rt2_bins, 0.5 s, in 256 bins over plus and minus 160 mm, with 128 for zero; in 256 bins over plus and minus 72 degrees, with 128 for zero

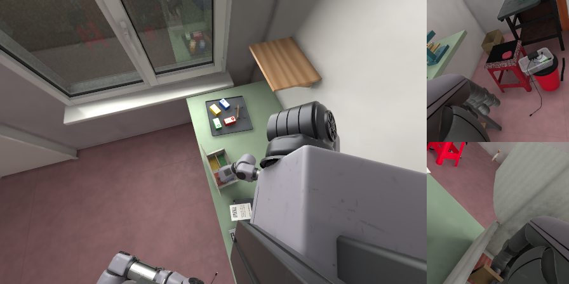R 136 -176 47, 4 -4 -100, 77 64 0, 1, tips 15 40 124, 21 56 124, 5 55 124, -12 43 55, -28 40 51. L 383 390 70, 8 4 -100, 92 -39 6, 96, tips 15 12 123, 26 -105 124, 5 -106 125, -16 -106 122, -40 -102 103. Base. Head -74 69. Camera 175 -54 924, 10 -35 -93, -96 -27 0

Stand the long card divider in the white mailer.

0 128 128 117 125 126 128 255 128 128 128 128 128 128 128 128 128 128 128 128 128 128 128 128 128 128 128 128 128 0 128 128 128 128 128 128 128 128 128 128 128 128 128 128 128 128 128 128 128 128
